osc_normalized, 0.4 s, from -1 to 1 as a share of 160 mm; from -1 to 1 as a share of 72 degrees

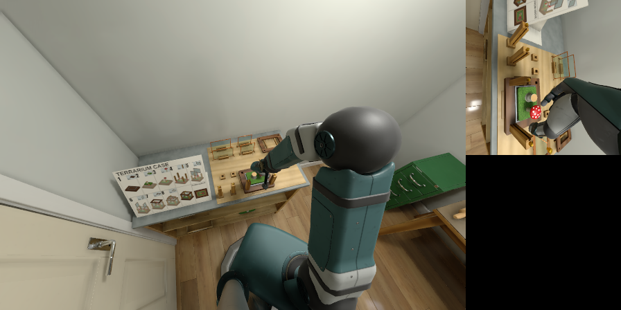R 400 246 1031, 26 -37 -89, 21 92 -32, 27, tips 15 18 124, 15 76 126, 6 43 74. Base. Head 28 56. Camera 2 207 1756, 49 27 -83, 48 -88 0

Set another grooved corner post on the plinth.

[-0.245, 0.270, 0.006, -0.151, -0.027, 0.473, 0.44, 0.000, 0.000, 0.000, 0.000, 0.000, 0.000, 0.000, 0.000, 0.000, 0.000, 0.000, 0.000, 0.000, 0.000]
